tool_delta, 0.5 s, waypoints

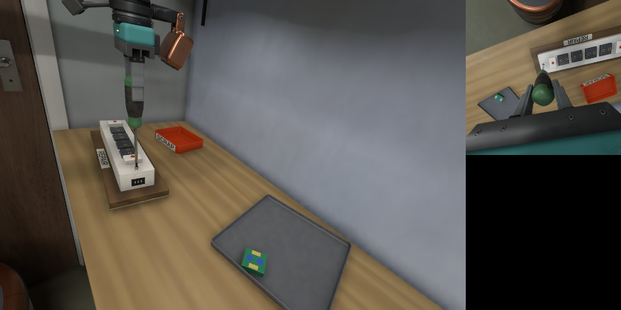R -183 120 445, 1 100 1, -57 0 82, 36. Camera 389, 9 45 89, 98 -19 0

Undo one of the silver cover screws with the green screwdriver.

R499500502499501359464
